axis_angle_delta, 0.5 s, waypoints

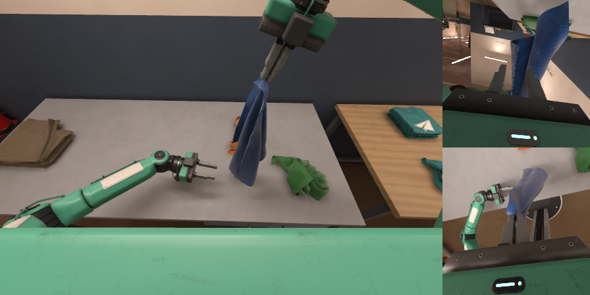R 464 -101 1340, 0 25 -97, -18 -95 -25, 4. L 429 32 952, -16 -98 -12, 99 -16 -1, 36. Base. Head 0 54. Camera 128 0 1539, 58 0 -81, 0 -100 0

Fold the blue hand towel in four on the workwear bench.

right position: -0.1 0.0 0.0; gripper: 0.6
left position: -0.9 -5.6 -1.4; rotation: 0.33 -0.10 -0.94 3.5
base: 0.0 0.0 0.0
